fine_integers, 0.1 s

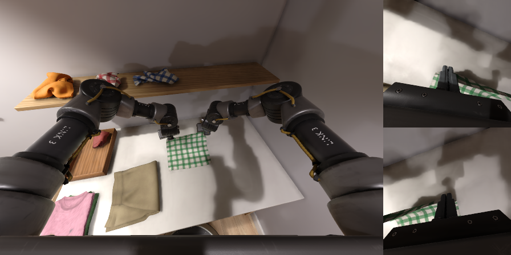R 666 -79 906, 52 6 -85, 11 -99 -1, 2. L 625 141 907, 48 18 -86, 35 -94 0, 1. Base. Head 0 48. Camera 129 0 1527, 67 0 -74, 0 -100 0
66614,-7946,90623,-29851,-1610,-8370,177,62545,14145,90651,-28960,-5219,-8010,136,0,0,0,-10,8367

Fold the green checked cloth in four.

65126,-8144,90795,-29819,-1613,-8499,279,61054,13952,90725,-28981,-5104,-8148,293,1,0,2,-31,8375
